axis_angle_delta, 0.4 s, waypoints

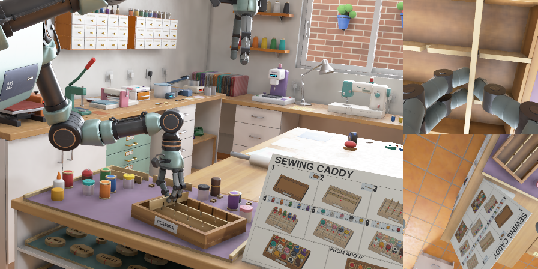R 623 3 1374, 0 0 -100, 0 100 0, 126, tips 0 -75 146, 12 74 147, -12 74 147. L 472 323 914, 3 -8 -100, -77 64 -8, 0, tips 0 9 145, 12 -7 146, -12 -8 146. Base. Camera 512 -1154 1436, 3 98 -21, 100 -1 7

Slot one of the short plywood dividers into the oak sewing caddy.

right position: 0.1 0.0 0.0; rotation: 0.79 -0.61 0.04 0.1
left position: -0.1 0.0 -0.2; rotation: -0.12 0.13 -0.98 0.5; thumb: 0.0 -1.9 -1.0; index: 0.0 2.0 -1.1; middle: 0.0 1.5 -0.7
base: 0.0 0.0 0.0
